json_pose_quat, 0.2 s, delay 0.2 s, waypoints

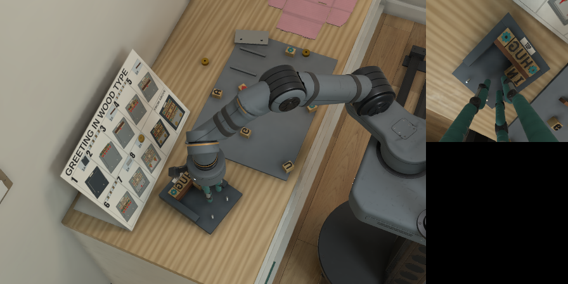R 523 239 39, 0 1 -100, 97 -24 0, 32. Base. Camera 142 825 1644, 24 -40 -88, -91 -41 -6
{"arm": {"position": [0.523, 0.239, 0.039], "rotation": [0.004, -0.787, -0.617, -0.001], "gripper": 0.032}, "base": [0.000, 0.000, 0.000]}

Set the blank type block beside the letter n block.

{"arm": {"position": [0.521, 0.239, 0.039], "rotation": [0.003, -0.787, -0.617, -0.001]}}
